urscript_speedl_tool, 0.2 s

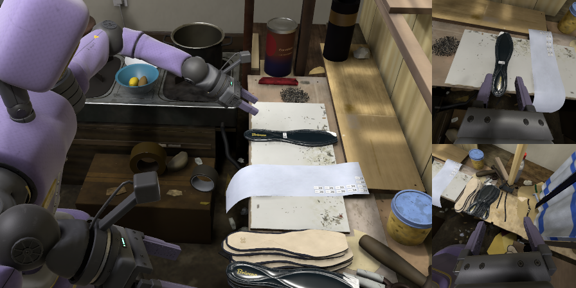R -48 450 277, 79 60 15, 36 -26 -90, 68. L 90 661 891, 82 57 -4, -4 0 -100, 40. Camera 779, -1 67 75, 100 1 0

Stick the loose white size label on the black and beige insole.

halt
